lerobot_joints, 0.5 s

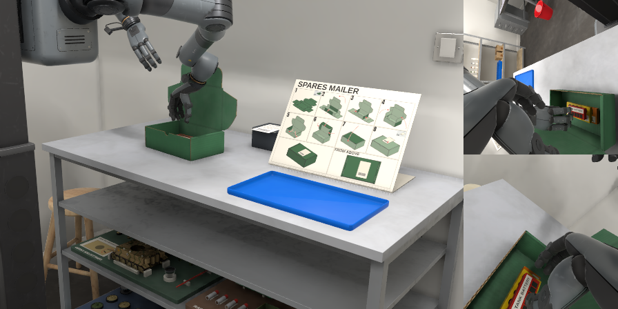R joints 75 40 -93 86 110 -34 -41, 557 9 919, 0 0 -100, 6 100 -1, 41, tips 17 18 124, 26 76 125, 6 75 125, -15 75 121. L joints 44 71 -40 116 109 -64 -97, 538 143 1098, 51 -24 -82, 62 77 16, 63, tips 17 -7 123, 27 -86 125, 6 -86 125, -16 -86 121. Torso joints 774. Base. Camera -716 -1286 1307, 74 62 -28, 65 -76 2
{"right_j1.pos": 74.6, "right_j2.pos": 39.8, "right_j3.pos": -92.8, "right_j4.pos": 86.5, "right_j5.pos": 109.9, "right_j6.pos": -33.5, "right_j7.pos": -41.1, "right_grip.pos": 42, "right_thumb_x.pos": 16.8, "right_thumb_y.pos": 18.4, "right_thumb_z.pos": 123.7, "right_index_x.pos": 26.2, "right_index_y.pos": 76.0, "right_index_z.pos": 124.8, "right_middle_x.pos": 5.6, "right_middle_y.pos": 75.3, "right_middle_z.pos": 124.6, "right_ring_x.pos": -15.1, "right_ring_y.pos": 75.1, "right_ring_z.pos": 121.0, "left_j1.pos": 44.3, "left_j2.pos": 71.4, "left_j3.pos": -40.2, "left_j4.pos": 116.4, "left_j5.pos": 108.6, "left_j6.pos": -63.6, "left_j7.pos": -97.3, "left_grip.pos": 66, "left_thumb_x.pos": 16.9, "left_thumb_y.pos": -6.8, "left_thumb_z.pos": 123.5, "left_index_x.pos": 27.1, "left_index_y.pos": -86.2, "left_index_z.pos": 124.9, "left_middle_x.pos": 5.6, "left_middle_y.pos": -86.4, "left_middle_z.pos": 124.8, "left_ring_x.pos": -16.1, "left_ring_y.pos": -86.2, "left_ring_z.pos": 120.7, "t1.pos": 774.0, "forward.pos": 0.0, "left.pos": 0.0, "turn_left.pos": 0.0}

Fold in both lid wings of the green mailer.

{"right_j1.pos": 82.1, "right_j2.pos": 46.9, "right_j3.pos": -105.3, "right_j4.pos": 98.0, "right_j5.pos": 94.2, "right_j6.pos": -17.5, "right_j7.pos": -11.1, "right_grip.pos": 39, "right_thumb_x.pos": 16.8, "right_thumb_y.pos": 20.7, "right_thumb_z.pos": 123.7, "right_index_x.pos": 26.0, "right_index_y.pos": 72.4, "right_index_z.pos": 124.9, "right_middle_x.pos": 5.6, "right_middle_y.pos": 72.6, "right_middle_z.pos": 124.6, "right_ring_x.pos": -15.1, "right_ring_y.pos": 73.0, "right_ring_z.pos": 121.0, "left_j1.pos": 41.6, "left_j2.pos": 72.1, "left_j3.pos": -40.0, "left_j4.pos": 116.9, "left_j5.pos": 106.1, "left_j6.pos": -55.4, "left_j7.pos": -86.0, "left_grip.pos": 39, "left_thumb_x.pos": 16.9, "left_thumb_y.pos": -20.0, "left_thumb_z.pos": 123.5, "left_index_x.pos": 26.0, "left_index_y.pos": -73.7, "left_index_z.pos": 124.9, "left_middle_x.pos": 5.6, "left_middle_y.pos": -72.9, "left_middle_z.pos": 124.8, "left_ring_x.pos": -15.0, "left_ring_y.pos": -72.6, "left_ring_z.pos": 120.8, "t1.pos": 774.0, "forward.pos": 0.0, "left.pos": 0.0, "turn_left.pos": 0.0}
